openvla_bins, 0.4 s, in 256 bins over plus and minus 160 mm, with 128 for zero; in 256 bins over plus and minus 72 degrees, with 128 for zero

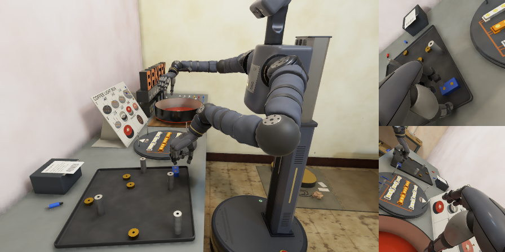R -130 -212 1324, -15 99 -5, -30 -9 -95, 96, tips 15 -12 123, 21 106 124, 4 106 125, -13 107 122, -28 104 102. L -29 137 847, 4 93 37, 100 -7 7, 22, tips 15 -21 124, 15 -73 125, 6 -43 74, -10 -40 67, -21 -39 60. Base. Camera 504, 0 -93 -37

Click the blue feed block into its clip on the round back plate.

128 128 128 128 128 128 255 128 128 128 128 128 128 128 128 128 128 128 128 128 128 128 128 142 134 128 128 128 60 128 128 128 128 128 128 128 128 128 128 128 128 128 128 128 128 128 128
